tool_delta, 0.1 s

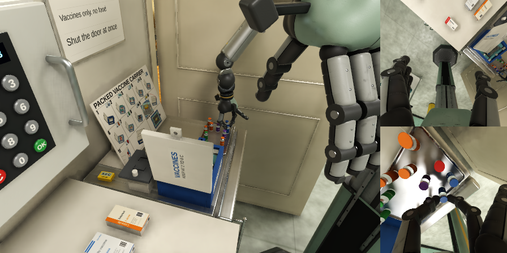R 187 613 903, 13 99 -3, 85 -10 51, 11, tips 0 -16 145, 23 103 129, 0 14 148, -23 100 132. L 128 139 219, 0 100 0, -31 0 95, 126, tips 0 76 145, 23 -74 147, 0 -74 147, -23 -74 147. Base. Camera 665, 0 57 82, 100 -1 0

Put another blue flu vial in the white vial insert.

R500500500500500500489t500501499i500498502m500496498r500501499 L501500500 B500500500
